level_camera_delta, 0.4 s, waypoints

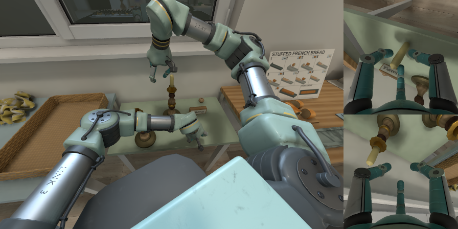R -65 271 488, -18 93 31, -98 -14 -16, 48, tips 0 -32 146, 28 16 147, -28 16 146. L 141 550 347, 34 88 34, -63 48 -61, 40, tips 0 28 147, 24 -14 147, -24 -14 146. Base. Head -29 48. Camera 1318, 0 74 67, 100 0 0

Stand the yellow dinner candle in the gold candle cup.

R500500500t500499500i500500500m500500500 L500500500500500500492t500500500i493504501m507503502 B500500500 E501500
